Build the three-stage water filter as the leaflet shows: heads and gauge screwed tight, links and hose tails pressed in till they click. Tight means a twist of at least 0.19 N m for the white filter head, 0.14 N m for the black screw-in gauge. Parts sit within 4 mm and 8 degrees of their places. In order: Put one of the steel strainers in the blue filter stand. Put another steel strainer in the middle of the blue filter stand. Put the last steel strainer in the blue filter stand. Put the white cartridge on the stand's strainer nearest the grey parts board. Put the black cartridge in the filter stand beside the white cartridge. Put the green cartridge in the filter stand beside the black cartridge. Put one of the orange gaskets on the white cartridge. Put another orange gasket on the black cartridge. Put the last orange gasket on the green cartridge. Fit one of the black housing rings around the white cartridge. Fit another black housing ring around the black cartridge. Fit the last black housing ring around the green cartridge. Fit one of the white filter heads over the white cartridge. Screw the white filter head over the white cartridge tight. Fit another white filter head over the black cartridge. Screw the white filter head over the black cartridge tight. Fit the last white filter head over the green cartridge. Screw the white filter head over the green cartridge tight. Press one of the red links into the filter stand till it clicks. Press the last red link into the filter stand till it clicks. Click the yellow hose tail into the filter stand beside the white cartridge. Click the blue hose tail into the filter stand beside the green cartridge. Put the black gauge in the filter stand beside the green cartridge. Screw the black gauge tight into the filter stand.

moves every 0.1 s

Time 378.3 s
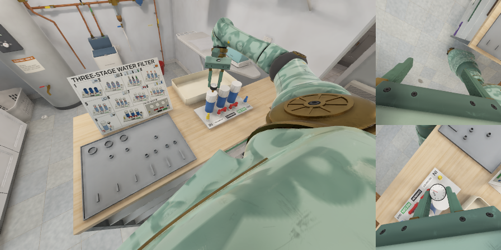C553 R531594380494591459401500513034e574550342 L366563201500600500573500568110e393537140 E457552

hold
R501500500
hold
hold
B499497501
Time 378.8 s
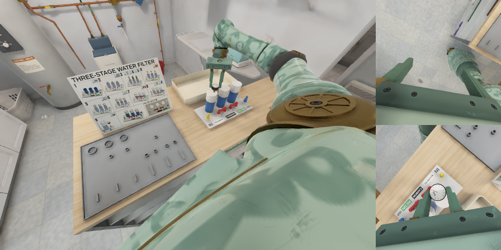C553 R533595381496591459401500511034e574550342 L366563201500600500573500568110e393537140 E457552

B497493503
B494488505
B491483506
B489477508
B488473510
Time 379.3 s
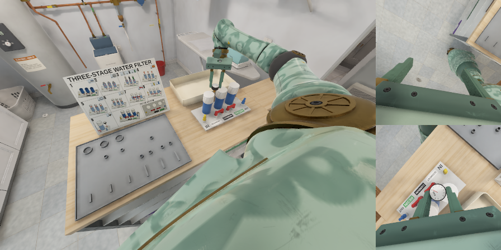C553 R533595381496591459401500511034e573550342 L366563201500600500573500568110e391537140 E457552

B486469512
B484465513
B482462514
B481459515
B480457516
